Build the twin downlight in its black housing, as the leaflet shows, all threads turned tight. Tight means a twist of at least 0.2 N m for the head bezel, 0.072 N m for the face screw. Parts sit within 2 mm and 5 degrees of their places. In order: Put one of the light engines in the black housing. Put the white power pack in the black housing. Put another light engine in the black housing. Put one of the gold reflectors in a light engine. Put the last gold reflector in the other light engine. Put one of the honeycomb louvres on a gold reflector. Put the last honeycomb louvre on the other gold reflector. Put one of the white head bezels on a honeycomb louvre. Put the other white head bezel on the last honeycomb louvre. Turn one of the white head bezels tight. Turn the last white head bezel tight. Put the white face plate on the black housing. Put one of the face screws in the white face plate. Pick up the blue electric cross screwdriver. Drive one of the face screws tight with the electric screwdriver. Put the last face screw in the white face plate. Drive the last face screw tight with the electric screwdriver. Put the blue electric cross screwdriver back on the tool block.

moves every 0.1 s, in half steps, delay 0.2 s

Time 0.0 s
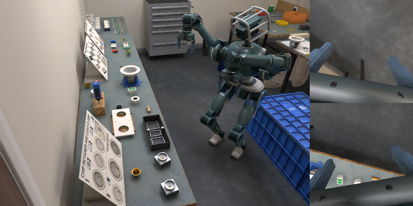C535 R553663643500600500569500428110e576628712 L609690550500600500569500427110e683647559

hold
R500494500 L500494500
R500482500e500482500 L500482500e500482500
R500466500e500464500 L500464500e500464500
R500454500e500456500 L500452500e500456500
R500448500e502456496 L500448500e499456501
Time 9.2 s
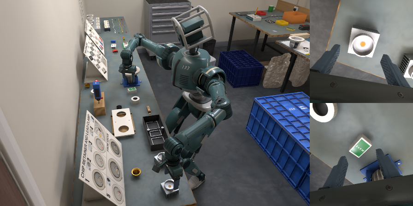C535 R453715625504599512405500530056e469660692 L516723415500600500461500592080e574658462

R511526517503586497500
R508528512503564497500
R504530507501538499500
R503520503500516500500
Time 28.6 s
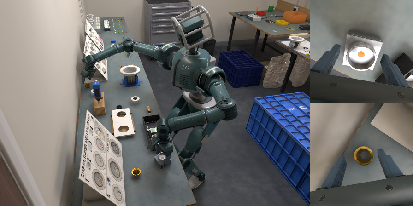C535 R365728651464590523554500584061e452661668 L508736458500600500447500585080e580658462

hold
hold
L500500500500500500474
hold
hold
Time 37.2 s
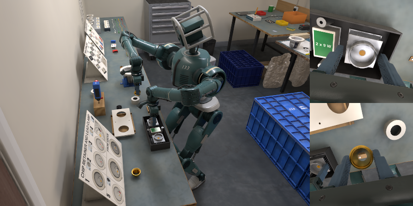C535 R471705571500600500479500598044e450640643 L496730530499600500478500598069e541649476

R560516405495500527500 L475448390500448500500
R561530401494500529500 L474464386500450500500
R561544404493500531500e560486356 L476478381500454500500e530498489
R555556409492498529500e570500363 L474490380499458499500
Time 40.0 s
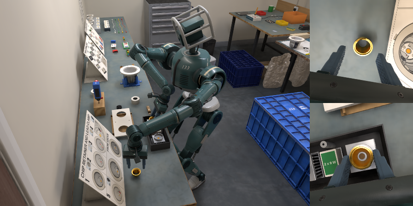C535 R497728531459591490479501598044e474640582 L476728439500600500400500505061e543662472

R500500500500500500500
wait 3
R500500500500500500510
R500500500500500500508
hold
hold
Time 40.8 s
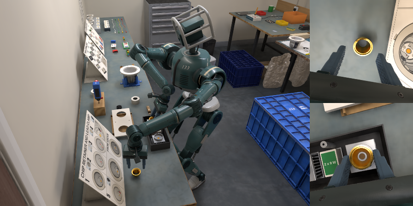C535 R497728531458590490479500598047e474640582 L476728439500600500400500505061e543662472

hold
hold
L497522500
L493542501
L494540500
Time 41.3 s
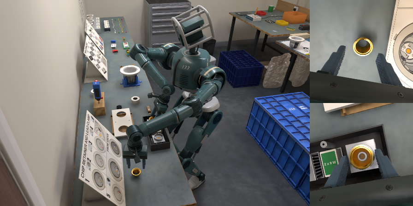C535 R497728531458590490478500598052e474640582 L476728439500600500400500505061e543662472

L497526500
L499520501
L500518500
L500512500
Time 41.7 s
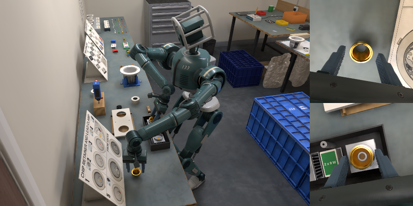C535 R497728531458590490478500598052e474640582 L475736439500600500400500505061e540667473

hold
hold
hold
L501500499500500500477
hold
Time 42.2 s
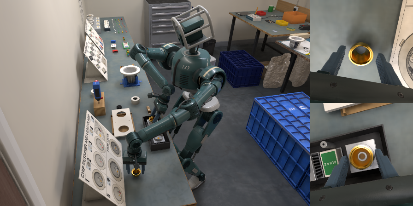C535 R497728531458590490479500598052e474640582 L475738439500600500400500505061e540668474

hold
hold
hold
hold
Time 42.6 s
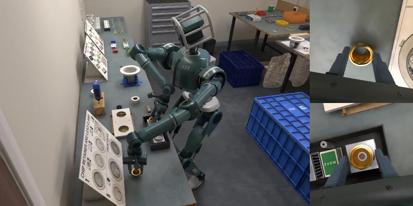C535 R497728531458590490479500598052e474640582 L475738439500600500400500505044e540668474

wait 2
R501474501502506496500 L506472513500506500500
R495452507502516493500 L514446530500516500500
R472458528501528489500 L527436554500530500500
R447476551502538485503 L539444575501542499500
R429486565501540483500 L547448590501550499500
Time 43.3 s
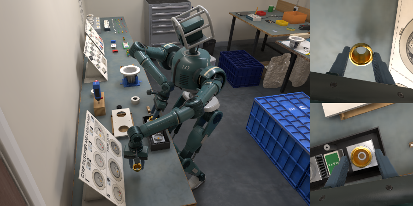C535 R496722532461592494487501599052e473638584 L477731443499600500401499514044e545663471

R419494571499534484500 L553450600501554499500
R413500577499532487500 L559462609501558499500
R411504578498536486500 L558480615501560499500e554478491
R413508577496538484500 L558500615501560499500e538486495
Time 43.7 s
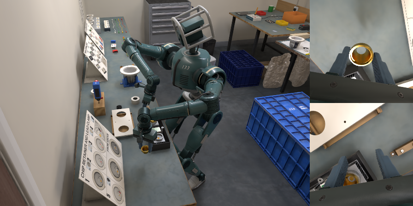C535 R479719547473596504515500599055e460637602 L488720464499600499414500550044e561653466

R413512577495540486500 L560516613503558497500e526498496
R413518574492542485500 L550528593503548497500e513504496
R413522571492544485500 L534532564501532499500
R415528570492542485500 L518526535501518499500
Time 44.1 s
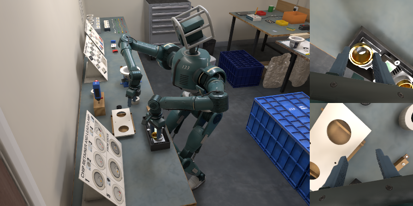C535 R459721564486599506543501590055e451640626 L501720488500600499443500582044e570650464

R416532568491540487500e499532585 L506514513
R432534556491532490500e503526565
R457534536493520495500
R479526516499512499500
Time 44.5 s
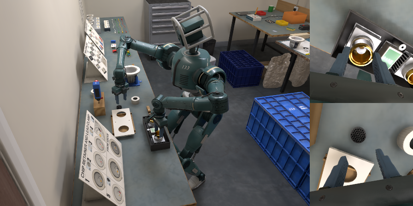C535 R441728579498600502569500572055e448648647 L504725495500600500453500588044e570651464

R491512505500504500500
hold
hold
hold
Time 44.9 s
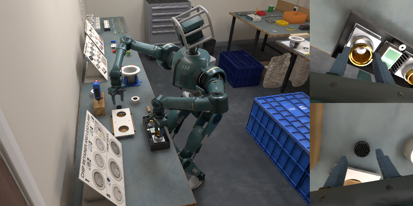C535 R436732582500600500574500567055e448651652 L504725495500600500453500588044e570651464

hold
hold
R501498499
hold
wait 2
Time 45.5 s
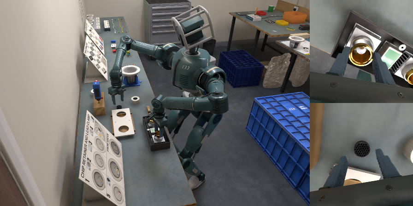C535 R437732582500600500574500567055e448651652 L504725495500600500453500588044e570651464

L500502500
L497506500499500501500
L497508500
L499508501500500503500
L499510501500500503500
L500510500
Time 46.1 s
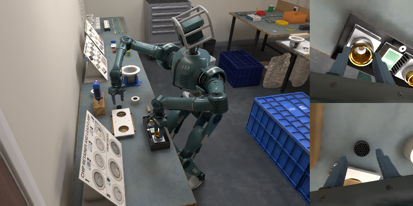C535 R437732582500600500574500567055e448651652 L504726495500600499453501588044e570652464

L500510500
L500510500
hold
L500504500
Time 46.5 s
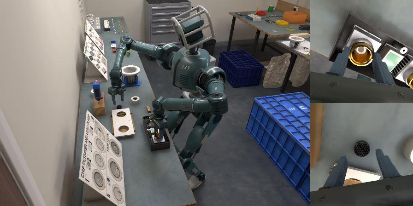C535 R437732582500600500574500567055e448651652 L504728495499600499453500588044e570653464

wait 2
L500500500
hold
R499500499
hold
L500500500500500500510
L500500500500500500509
hold
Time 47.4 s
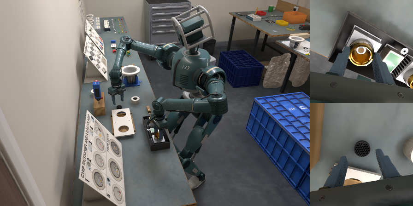C535 R436732582500600500574500567055e448651652 L504728495499600499453500588044e570653464

hold
hold
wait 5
R501520501
R503540503
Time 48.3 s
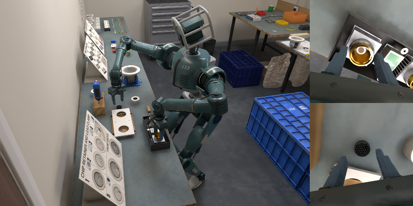C535 R436732582500600500574500567055e448651652 L504728495499600499453500588053e570653464

R501540501
R500528500
R503522500
R500518500
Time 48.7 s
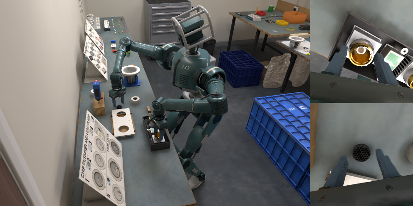C535 R437738582500600500574500567055e447654651 L504728495499600499453500588053e570653464

R500510500
hold
hold
hold
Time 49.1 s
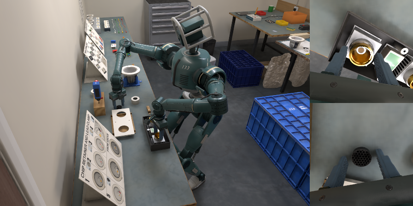C535 R437742582500600500574500567055e447655650 L504728495499600499453500588053e570653464

R500500500500500500476
hold
hold
hold
hold
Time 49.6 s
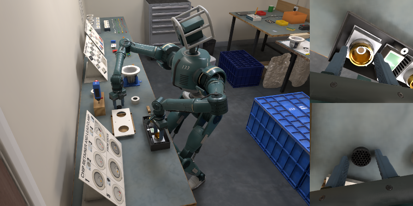C535 R437742582500600500574500567046e447655650 L504728495499600499453500588053e570653464

hold
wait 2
R506472495500498500500 L507482496
R515440487500492500500 L519464491
R535420470500482500500 L544458477
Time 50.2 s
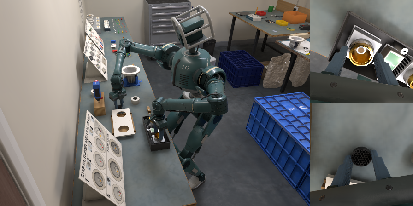C535 R437742582500600500574500567037e447655650 L504728495499600499453500588053e570653464

R555414453500474500500e507452472 L565464465501500499500
R568420441501468499500 L577486460
R575432434501466499500 L575508461500500497500
R582454430500466500500 L560518467500500497500
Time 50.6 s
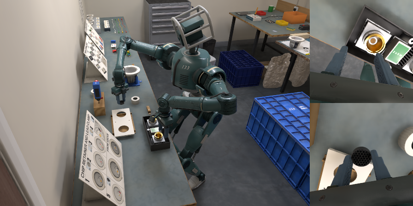C535 R444726576499600499565501576037e448648648 L512720490499600500453500588053e582652463

R587470426500468500500 L539518478
R591486422499472499500 L520512490
R591498419499474499500
R590506421500472500500e523494398 L500500500
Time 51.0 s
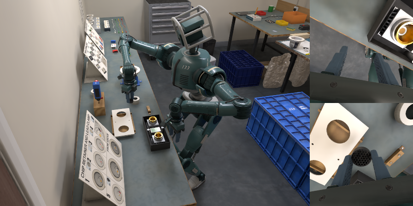C535 R462715561499600500544500590037e450641632 L526723483499600500453500588053e598658463

R590512421500470500500e530500397
R589522422499468499500e534510401
R583530427499468499500e537520407
R560534448497476500500e529524431
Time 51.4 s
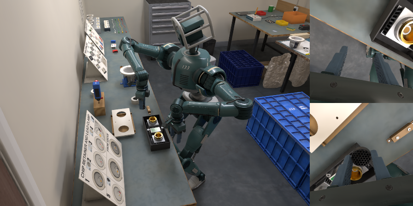C535 R483716543500600501523499597037e455640610 L526723483500600500453500588053e599658463

R537534469499486501500
R515520487
hold
hold
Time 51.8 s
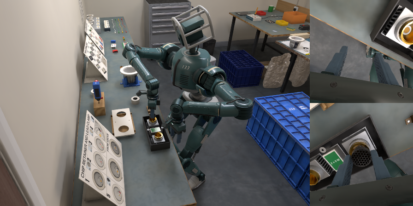C535 R497723532500600500505500600037e461644594 L526723483500600500453500588053e599658463

hold
R500502500
hold
R499502501
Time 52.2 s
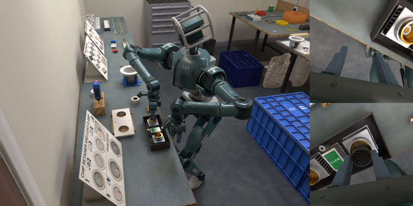C535 R497724531500600500505500600037e462645593 L526723483500600500453500588053e599658463

R499502501
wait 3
R500502500
R497506500499500499500
R497510500
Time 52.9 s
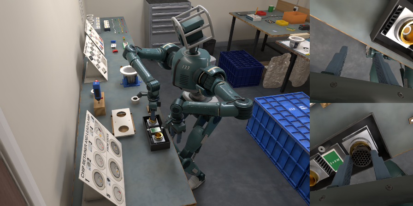C535 R497724531500600500505500600037e462645593 L526723483500600500453500588053e599658463

R497510500
R500510500
R500510500
R500508500
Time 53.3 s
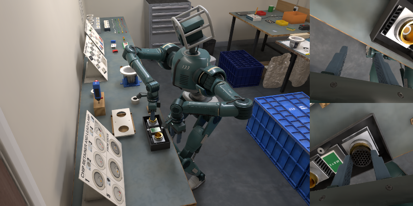C535 R497726531500600499505501600037e461646593 L526723483500600500453500588053e599658463

hold
hold
R500500500
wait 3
R500500500500500500510
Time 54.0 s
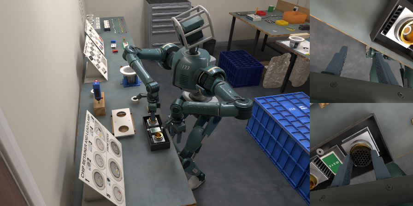C535 R497727531500600499505501600037e461647593 L526723483500600500453500588053e599658463

R500500500500500500508
hold
hold
hold
hold
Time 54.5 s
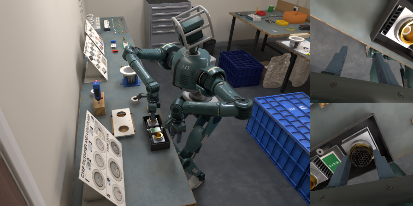C535 R497727531500600499505501600045e461647593 L526723483500600500453500588053e599658463

hold
hold
hold
R500498500
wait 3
R485490513500508500500 L500486500
R466482531500520500500 L500474500
R440486552500534500500 L500470500
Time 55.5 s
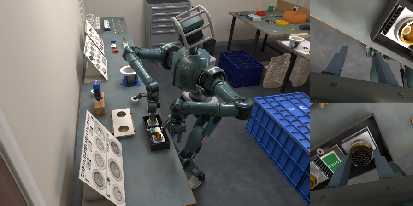C535 R497726531500600499505501600045e461646593 L526723483500600500453500588053e599658463

R419494568500546500531 L500474500
R410498577500550500500 L500486500
R410500579500552500500
R410500579501552499500
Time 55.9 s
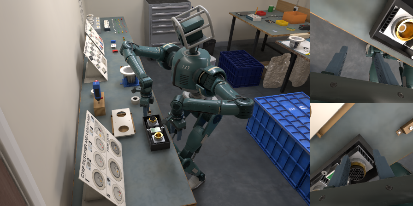C535 R484724542500600499529501596046e455643607 L527718483500600500453500588053e599657464

R410500579501552499500
R411500578501550501500
R415498573501548501500e499498579
R432500559501540499500
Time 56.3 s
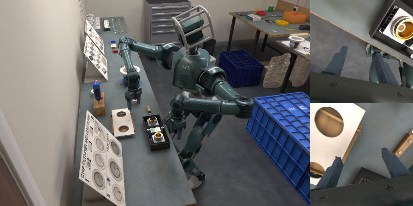C535 R464724559501600499564500577076e449643629 L526717483500600500453500588053e599657464

R451500542501528499500
R474500521501514501500
hold
R500500500
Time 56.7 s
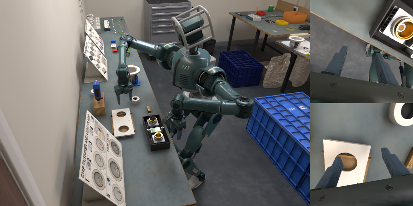C535 R449723572501600500584500554076e449644644 L526717483500600500453500588053e599657464

hold
hold
B501496494
B503490485
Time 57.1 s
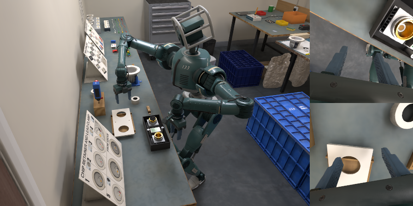C535 R448723573500600500585500553076e449643644 L526717483500600500453500588053e599657464

B505483474
B507477465
B508472458
B508468453
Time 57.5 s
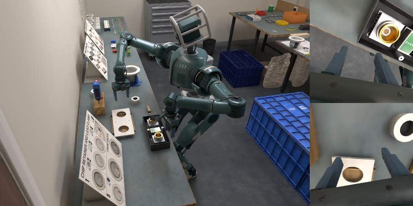C535 R443723583500600500588500548076e448643652 L516717488500600500458500591053e591657465

R500500503 B508466450
B508467450
B508469452
B508472457
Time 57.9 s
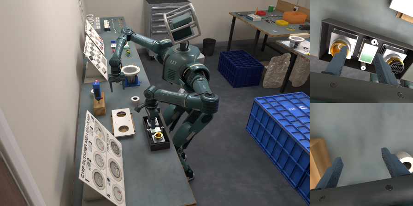C535 R432723612500600500594500535076e448643678 L491717507500600500472500596053e562657472

B507476464
B505482473
B503489483
B501496493
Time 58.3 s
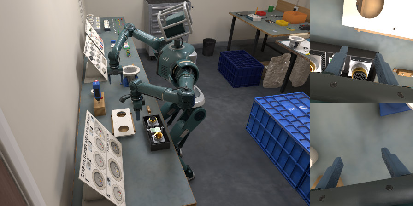C535 R426723636500600500597500523076e451643701 L472717525500600500484500599053e536657483

hold
hold
R468500489 L472506490500520500500 B500499500
R432502476 L440512482500542500500
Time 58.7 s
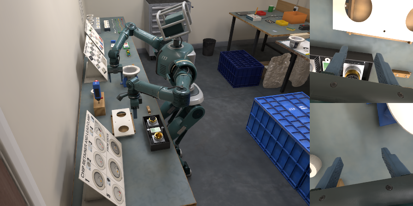C535 R426723640500600500598500521076e452643707 L469717528500600500486500599053e531657486

R401504463 L412518472500562500500
R387502454 L398520466500574500500
R385500454 L394520464500576500500e424492526
R389502458 L395520465501574501500e425496531
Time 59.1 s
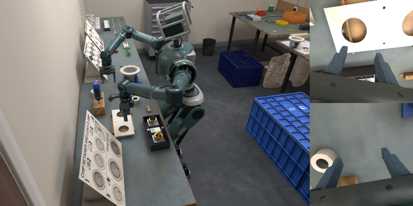C535 R410724634500600500598500521076e447646699 L455720524500600500522500597053e522656488

R412510466 L393520465501576501500
R440520476 L388520464500580503500
R468518489 L391520464499578501500
R489508497 L395520465499576501500
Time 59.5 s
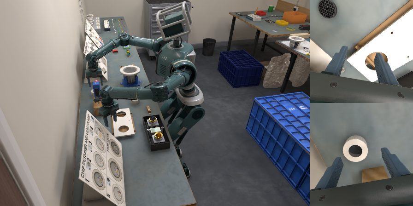C535 R389725626501600500598499521076e441654679 L431724516501600501572499569053e505656495

L419524474500560503500
L448530482500538503500
L474522489499520501500
hold
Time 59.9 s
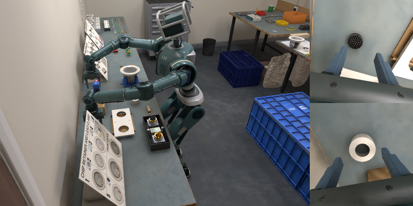C535 R386727625500600500598500521076e441657675 L411730510501600501597499526053e487662507

hold
hold
hold
hold
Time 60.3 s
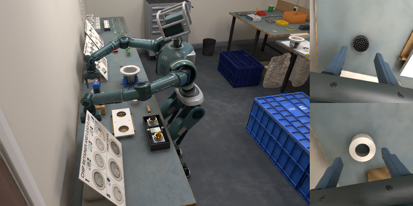C535 R386727625500600500598500521076e441657675 L409731509500600500598500521053e483665510

L499500499
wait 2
L497522506
L497540508
L497540506
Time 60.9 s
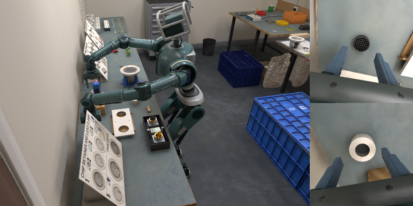C535 R386727625500600500598500521076e441657675 L409731509500600500598500521053e483665510

L497528503
L500520503
L501516501
L500512500
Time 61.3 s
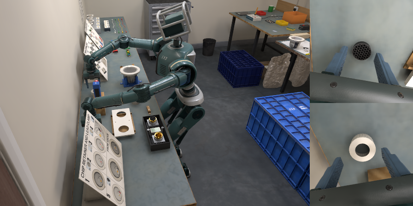C535 R386727625500600500598500521076e441657675 L408739510500600500598500521053e482669512

hold
hold
hold
L500498500500500500478
